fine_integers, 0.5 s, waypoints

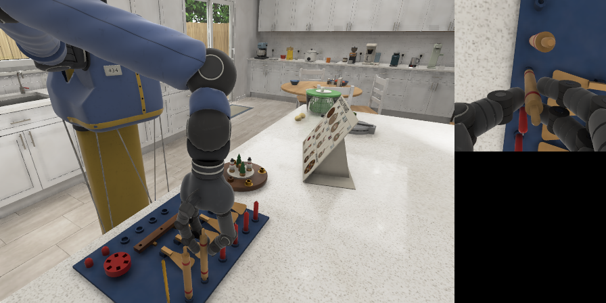R 952 -274 116, -4 -3 -100, -97 -26 5, 7, tips 0 -17 177, 15 16 178, -15 10 178. Base. Camera 1274 -556 530, -62 67 -42, 73 68 0
95225,-27391,11618,24516,-18836,-243,724,0,-1659,17685,1517,1632,17781,-1517,998,17808,0,0,0

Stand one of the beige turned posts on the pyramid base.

93246,-23774,18618,24617,-18749,-167,0,0,-859,17385,1517,818,17519,-1517,498,17608,19,12,-2
